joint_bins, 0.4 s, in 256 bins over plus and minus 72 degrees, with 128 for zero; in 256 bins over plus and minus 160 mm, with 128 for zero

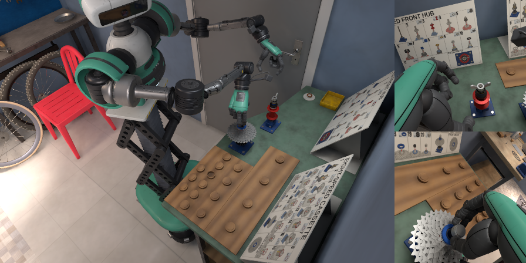R joints 84 -1 -103 70 75 -113 160, 449 -4 168, 1 -3 -100, 2 -100 3, 18, tips 12 29 124, 24 60 125, 6 64 125, -10 43 56, -22 42 51. L joints 37 52 -26 101 73 -67 23, 525 214 271, -8 -42 -90, -98 19 -1, 40, tips 15 -9 117, 15 -85 118, 6 -43 75, -9 -40 66, -21 -39 60. Torso joints 402. Base. Camera 567 -792 995, -26 62 -74, 95 28 -10

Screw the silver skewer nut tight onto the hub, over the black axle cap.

138 140 118 161 111 147 98 77 129 123 128 128 134 128 128 132 128 128 128 129 128 127 130 128 128 128 128 128 128 128 107 128 128 128 128 128 128 128 128 128 128 128 128 128 128 128 128 128 128 128
